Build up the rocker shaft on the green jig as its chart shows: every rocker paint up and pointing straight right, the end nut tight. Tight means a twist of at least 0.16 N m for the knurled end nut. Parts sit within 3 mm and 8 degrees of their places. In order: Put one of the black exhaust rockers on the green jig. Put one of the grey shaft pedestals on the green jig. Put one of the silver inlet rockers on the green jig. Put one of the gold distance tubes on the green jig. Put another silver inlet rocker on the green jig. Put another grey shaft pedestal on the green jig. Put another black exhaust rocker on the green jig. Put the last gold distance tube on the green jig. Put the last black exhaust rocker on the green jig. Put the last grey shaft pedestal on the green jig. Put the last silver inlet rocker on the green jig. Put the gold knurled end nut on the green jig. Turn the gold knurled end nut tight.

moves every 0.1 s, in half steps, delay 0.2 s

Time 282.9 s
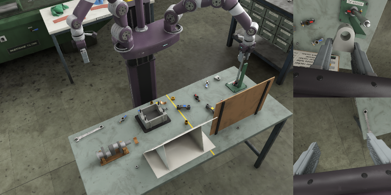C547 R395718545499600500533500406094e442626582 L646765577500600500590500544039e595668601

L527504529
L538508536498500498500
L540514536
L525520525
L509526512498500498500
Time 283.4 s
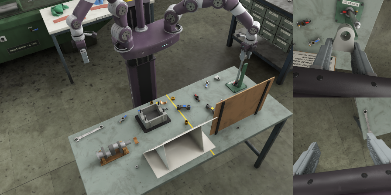C547 R395718545500600500533500406094e442626582 L651766582500600499590501544039e598671604

L500526504
L498522502498500498500
L496516502498500498500
L496510502498500498500
L498508502496500498500
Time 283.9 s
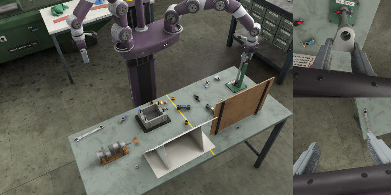C547 R395718545499600500533500406094e442626582 L655772585501600498590500544039e601676606

L498506500494500496500
hold
L498498500
hold
hold
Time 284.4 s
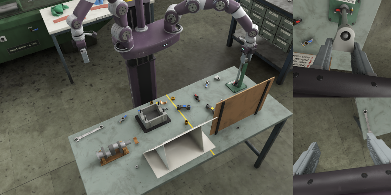C547 R395718545499600500533500406094e442626582 L655776585503600494590500544039e601677607

hold
L498498500498500500500
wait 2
L496510498490500495508
L496520496480500491500
L498514496471500487500
